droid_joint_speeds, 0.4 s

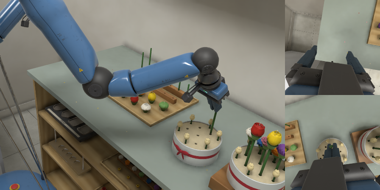R joints 48 26 90 20 -94 -37, 518 -594 193, 50 -4 -87, -10 -100 0, 6. L joints 4 -12 141 0 -105 -6, 400 238 194, 41 3 -91, -2 -100 -4, 94. Torso joints 705. Base. Camera -297 -1005 739, 63 58 -52, 71 -70 8

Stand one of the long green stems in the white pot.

[0.00, -0.04, -0.10, 0.00, 0.14, -0.05, 1.00, 0.00, 0.00, 0.00, 0.00, 0.00, 0.00, 0.00, 0.000, 0.000, 0.000, 0.000]
